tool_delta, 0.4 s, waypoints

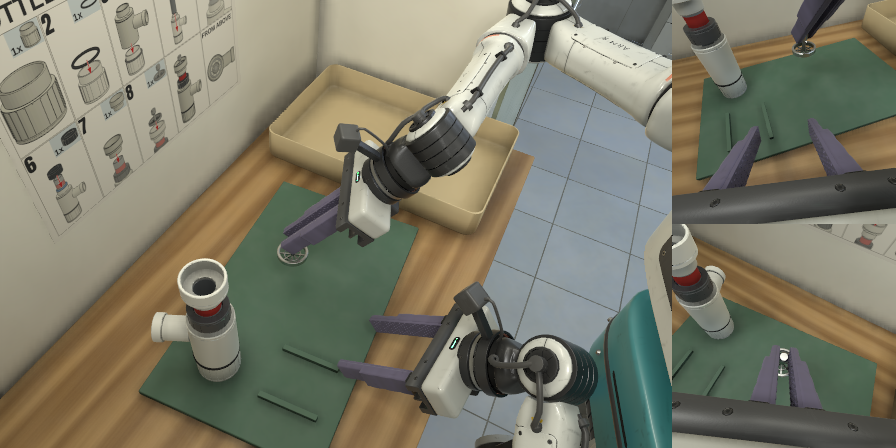R -18 590 483, -63 77 6, 9 -1 100, 13. L 84 645 348, -64 64 42, 55 0 84, 70. Base. Camera 711, 5 75 66, 100 -7 0

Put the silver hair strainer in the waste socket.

R577486410501500501487 L500500500 B500500500
